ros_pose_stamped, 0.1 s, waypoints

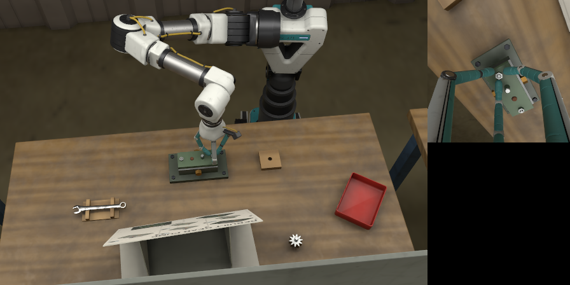R 471 -264 75, 0 0 -100, 61 -79 0, 20, tips 0 -16 199, 15 8 199, -14 8 199. Base. Camera 1268 -207 1423, -53 -4 -85, -4 100 -2
pose: {position: {x: 0.4714, y: -0.2644, z: 0.0755}, orientation: {x: 0.947, y: 0.322, z: 0.000, w: 0.002}}
gripper: {position: 0.0199}
thumb: {thumb_x: 0.0000, thumb_y: -0.0161, thumb_z: 0.1991}
index: {index_x: 0.0147, index_y: 0.0079, index_z: 0.1992}
middle: {middle_x: -0.0141, middle_y: 0.0080, middle_z: 0.1995}
base: {forward: 0.0000, left: 0.0000, turn_left: 0.000}

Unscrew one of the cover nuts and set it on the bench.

pose: {position: {x: 0.4718, y: -0.2638, z: 0.0754}, orientation: {x: 0.988, y: 0.157, z: 0.000, w: 0.001}}
gripper: {position: 0.0096}
thumb: {thumb_x: 0.0000, thumb_y: -0.0105, thumb_z: 0.1991}
index: {index_x: 0.0093, index_y: 0.0052, index_z: 0.1992}
middle: {middle_x: -0.0087, middle_y: 0.0052, middle_z: 0.1995}
base: {forward: -0.0003, left: -0.0008, turn_left: 0.000}
